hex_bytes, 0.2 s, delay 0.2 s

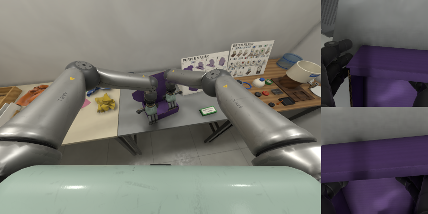R 69 713 504, 0 100 -1, 41 -1 -91, 66, tips 0 -43 144, 23 41 146, 0 41 146, -23 41 146. L -73 698 375, -6 99 -13, -41 9 91, 67, tips 0 43 145, 23 -41 147, 0 -41 147, -23 -41 147. Base. Head 0 56. Camera 1553, 0 83 56, 100 0 0

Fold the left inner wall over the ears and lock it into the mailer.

8008008008008008007088008008008008008008008008008008008007FA7F68118117FF80378C800800800800800800800800800800800800800800800800800
